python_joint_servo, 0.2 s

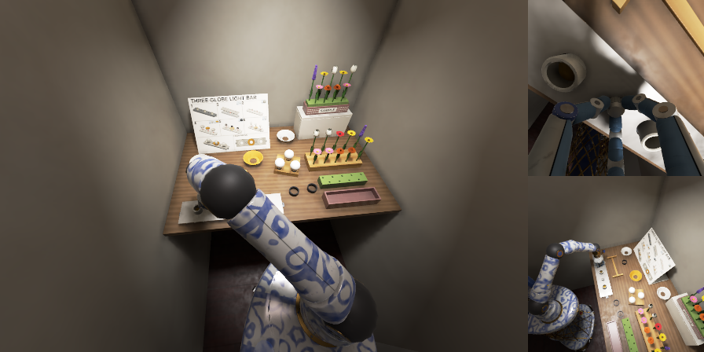R joints -68 50 -17 86 17 47 107, 352 447 40, 1 0 -100, 47 -88 1, 18, tips 0 -17 146, 15 8 146, -15 8 147. Torso joints 555. Base. Camera 14 165 754, 61 11 -79, 17 -98 0
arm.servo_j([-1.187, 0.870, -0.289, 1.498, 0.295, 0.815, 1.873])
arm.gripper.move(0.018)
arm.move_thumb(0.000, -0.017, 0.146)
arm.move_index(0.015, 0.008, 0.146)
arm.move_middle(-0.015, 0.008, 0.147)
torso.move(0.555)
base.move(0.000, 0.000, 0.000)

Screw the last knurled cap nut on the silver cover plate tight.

arm.servo_j([-1.245, 0.884, -0.378, 1.500, 0.387, 0.833, 2.195])
arm.gripper.move(0.003)
arm.move_thumb(0.000, -0.014, 0.145)
arm.move_index(0.011, 0.007, 0.145)
arm.move_middle(-0.010, 0.005, 0.145)
